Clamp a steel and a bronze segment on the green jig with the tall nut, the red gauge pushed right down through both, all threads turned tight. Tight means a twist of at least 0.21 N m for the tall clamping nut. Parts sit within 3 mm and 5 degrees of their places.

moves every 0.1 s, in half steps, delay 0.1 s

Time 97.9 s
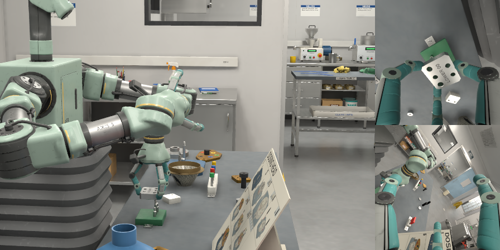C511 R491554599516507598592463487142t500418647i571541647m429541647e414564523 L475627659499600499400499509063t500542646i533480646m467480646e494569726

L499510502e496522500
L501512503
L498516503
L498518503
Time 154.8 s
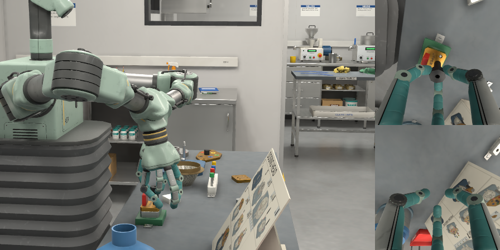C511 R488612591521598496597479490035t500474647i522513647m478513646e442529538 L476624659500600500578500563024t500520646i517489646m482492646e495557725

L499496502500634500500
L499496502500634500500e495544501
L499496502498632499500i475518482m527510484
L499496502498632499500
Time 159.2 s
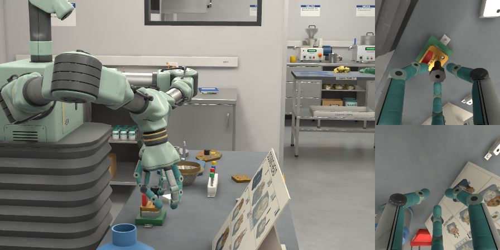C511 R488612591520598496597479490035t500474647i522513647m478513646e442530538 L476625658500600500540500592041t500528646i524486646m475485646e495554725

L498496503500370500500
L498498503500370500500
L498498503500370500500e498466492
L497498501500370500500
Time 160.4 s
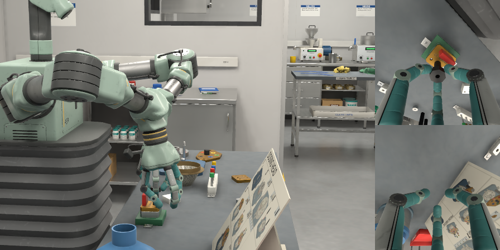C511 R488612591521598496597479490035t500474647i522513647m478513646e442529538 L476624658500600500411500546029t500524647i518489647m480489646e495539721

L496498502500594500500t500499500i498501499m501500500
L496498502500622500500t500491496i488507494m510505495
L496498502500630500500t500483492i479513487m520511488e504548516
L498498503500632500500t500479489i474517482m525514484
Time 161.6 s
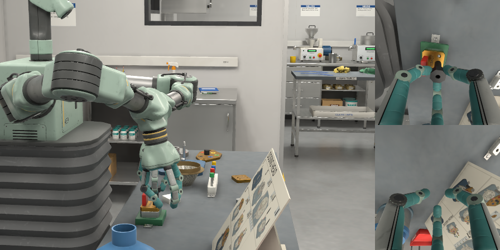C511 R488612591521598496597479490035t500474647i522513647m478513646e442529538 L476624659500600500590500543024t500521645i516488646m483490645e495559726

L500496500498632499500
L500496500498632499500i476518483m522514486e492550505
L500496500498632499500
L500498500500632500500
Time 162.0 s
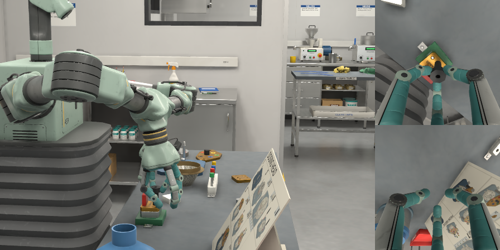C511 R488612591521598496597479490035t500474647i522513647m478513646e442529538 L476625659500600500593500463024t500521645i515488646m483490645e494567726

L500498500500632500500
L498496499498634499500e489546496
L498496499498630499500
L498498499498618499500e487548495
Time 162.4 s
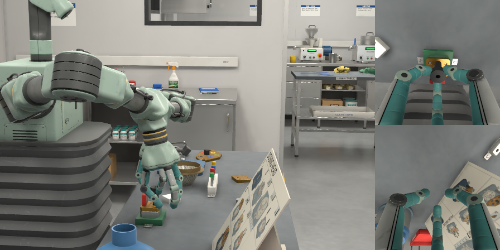C511 R488612591521598496597479490035t500474647i522513647m478513646e442529538 L476625659500600500535500406024t500521645i515488646m483490645e492574726

L498496499500604500500
L498498499500594500500i477520483
L496496500500586500500e488534493
L496498500500558500500
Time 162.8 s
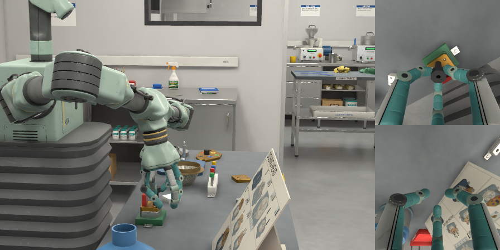C511 R488612591521598496597479490035t500474647i522513647m478513646e442529538 L477625659500600500472500404024t500521645i514488646m482491646e491581725

L496498500500530500500i480521484m525511485
hold
hold
hold
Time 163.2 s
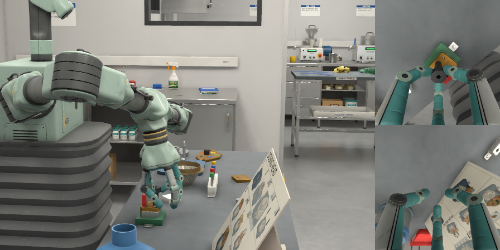C511 R488612591521598496597479490035t500474647i522513647m478513646e442529538 L477625659500600501454501411024t500521646i513488646m481492646e489584724

L495496501499498502500t500485494i483514489m520508490
L495496501499496502500t500495498i495506497m507503497
L495496501500496500500t500501500i501500500m499500500
L495494501t500502500i502499500m498499500
L495484501501502498500t500503500i502499500m498499500
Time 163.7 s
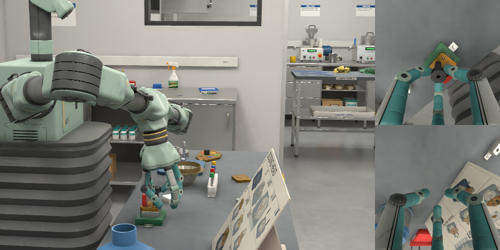C511 R488612591520598496597479490035t500474647i522513647m478513646e442529538 L477624659500600500456500410028t500523646i515486646m480491646e489584725

L496470500500504500500t500504500i503499500m497498500
L499458502498504499500t500512500i515495499m490493500
L501450505498502496500t500520501i525490499m484489501
L505444512493498491500t500524501i527489500m479486501
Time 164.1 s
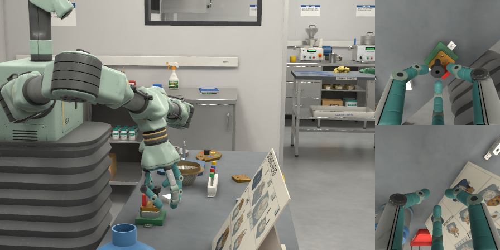C511 R488612591521598496597479490035t500474647i522513647m478513646e442529538 L476619659500600500454500411045t500532646i524483646m473487646e491580724

L510436518490494489500t500516500i517492500
L519432527488490488500i507497500
L527432537490486489500
L535438544493484491500
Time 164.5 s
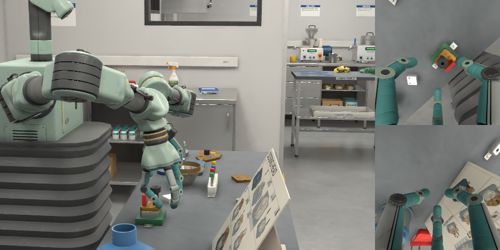C511 R488612591521598496597479490035t500474647i522513647m478513646e442529538 L479608662507600495457498410087t500552647i545474646m455475647e493571728

L541444548497484493500e498462555
L544452552496484491500
L545462554494484487500
L542474555493486484500
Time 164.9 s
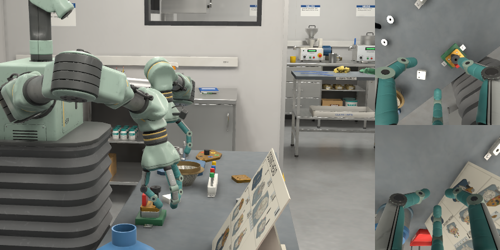C511 R488612591521598496597479490035t500474647i522513647m478513646e442529538 L487599670513599492467497406088t500552647i545474646m455475647e493563738

L539484551492488482500
L535494544494492483500
L526502534495494485500
L516504521
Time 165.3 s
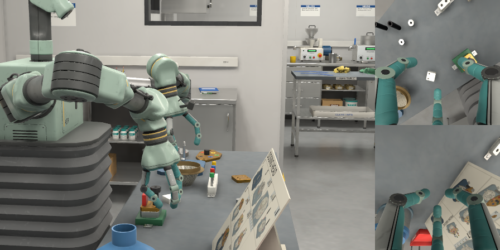C511 R488612591521598496597479490035t500474647i522513647m478513646e442529538 L495596679524596489473496404088t500552647i545474646m455475647e490563749

hold
L501498503
hold
hold
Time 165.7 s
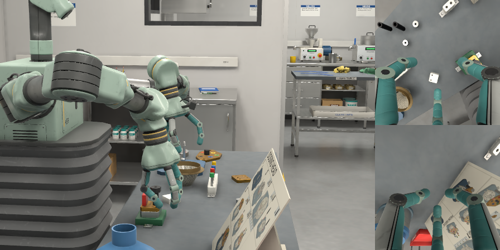C511 R488612591521598496597479490035t500474647i522513647m478513646e442529538 L496597680526596489474496404088t500552647i545474646m455475647e489565752

hold
hold
hold
hold
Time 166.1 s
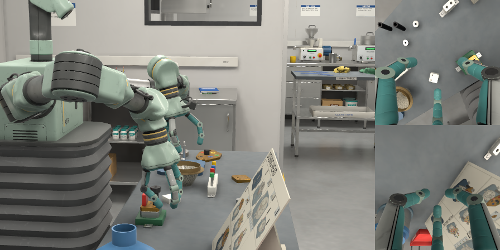C511 R488612591521598496597479490035t500474647i522513647m478513646e442529538 L496597680526596489474496404088t500552647i545474646m455475647e489565752

hold
hold
hold
hold
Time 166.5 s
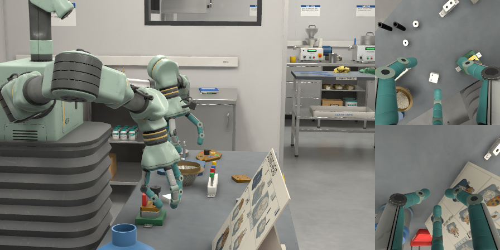C511 R488612591521598496597479490035t500474647i522513647m478513646e442529538 L496597680526596489474496404088t500552647i545474646m455475647e489565752

done
